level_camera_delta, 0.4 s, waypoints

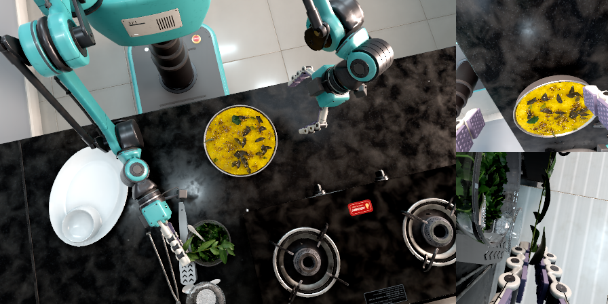R -123 911 -112, 51 11 -85, 2 -99 -11, 8. L 172 842 269, -37 93 -7, 19 0 -98, 116. Camera 1863, -1 98 18, 100 1 0

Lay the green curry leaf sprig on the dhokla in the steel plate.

R528459553496472504501 L500500500500501500501
